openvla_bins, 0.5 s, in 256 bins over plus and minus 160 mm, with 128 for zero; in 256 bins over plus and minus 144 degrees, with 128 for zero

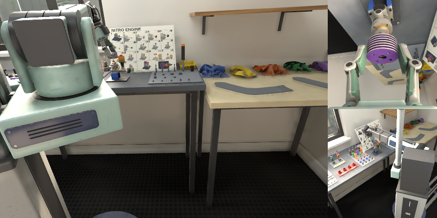R -285 -304 1025, 44 84 32, 20 -44 88, 51. Base. Camera 1161, -5 -90 -44

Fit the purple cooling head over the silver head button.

128 135 131 128 128 128 110 128 128 128
